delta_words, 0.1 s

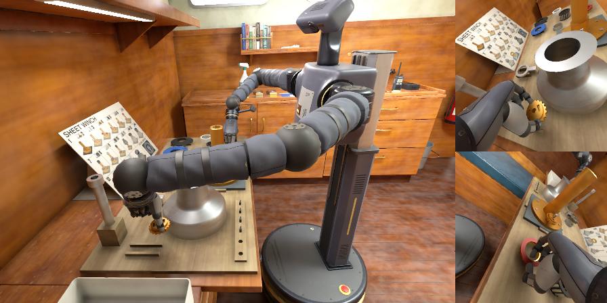R 10 479 1048, 1 100 -1, -21 -1 -98, 6, tips 18 31 107, 19 58 108, 6 45 63, -10 43 56, -22 42 51. L -201 418 474, 11 99 2, 51 -4 -86, 24, tips 15 -19 124, 15 -72 125, 6 -44 64, -10 -41 57, -22 -41 52. Base. Camera 510, -2 43 90, 100 4 0

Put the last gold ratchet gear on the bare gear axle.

R left 8 up 22 away 7 tipaway 0 open 6t500497500i499507500m500500506r500497506l500498505 L left 23 up 22 away 56 tipnear 2 ccw 5 tipright 2 close 15t501488498i501513497m500500500r500500500l500499499 B500500500
